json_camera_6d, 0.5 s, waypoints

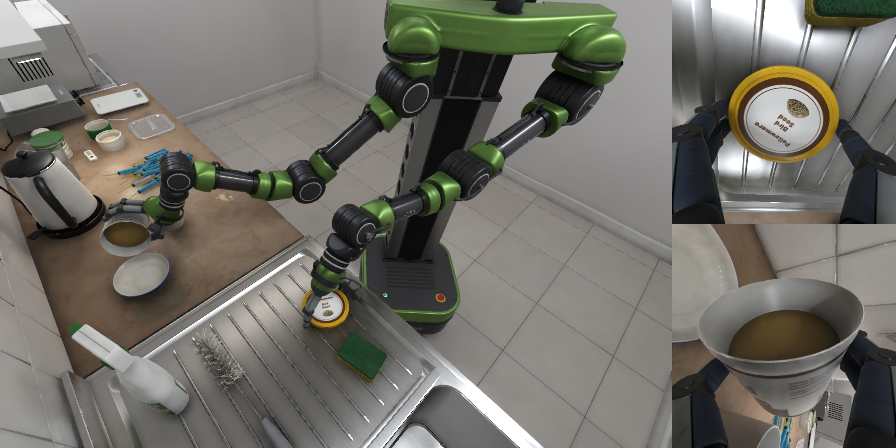R -551 11 841, -90 40 17, -40 -61 -68, 94, tips 0 -55 145, 12 56 146, -12 55 147. L -26 198 776, -9 71 69, -64 49 -59, 113, tips 0 65 146, 12 -65 147, -12 -65 147. Camera 765, 3 -67 -74
{"right": {"position": [-0.551, 0.011, 0.841], "rotation": [0.173, 0.679, -0.713, -0.401, -0.613, -0.681], "gripper": 0.094, "thumb": [0.000, -0.055, 0.145], "index": [0.012, 0.056, 0.146], "middle": [-0.012, 0.055, 0.147]}, "left": {"position": [-0.026, 0.198, 0.776], "rotation": [0.759, 0.499, -0.417, -0.645, 0.491, -0.586], "gripper": 0.113, "thumb": [0.000, 0.065, 0.146], "index": [0.012, -0.065, 0.147], "middle": [-0.012, -0.065, 0.147]}}

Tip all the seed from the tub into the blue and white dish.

{"right": {"position": [-0.544, 0.022, 0.831], "rotation": [0.154, 0.874, -0.460, -0.276, -0.409, -0.870], "gripper": 0.078, "thumb": [0.000, -0.038, 0.146], "index": [0.012, 0.041, 0.147], "middle": [-0.012, 0.041, 0.148]}, "left": {"position": [-0.026, 0.190, 0.769], "rotation": [0.759, 0.499, -0.418, -0.645, 0.488, -0.589], "gripper": 0.126, "thumb": [0.000, 0.075, 0.145], "index": [0.012, -0.076, 0.146], "middle": [-0.012, -0.076, 0.146]}}
